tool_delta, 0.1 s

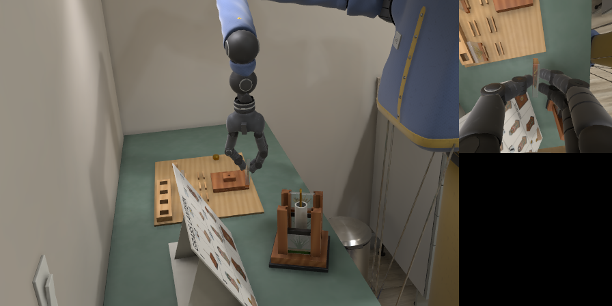R 16 642 1326, 1 100 7, 99 0 -12, 7, tips 0 -15 176, 15 14 178, -15 15 178. Base. Camera 850, -2 41 91, 100 6 0

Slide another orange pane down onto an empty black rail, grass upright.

R453535479499501505493t500514494i500488496m500490496 B500500500
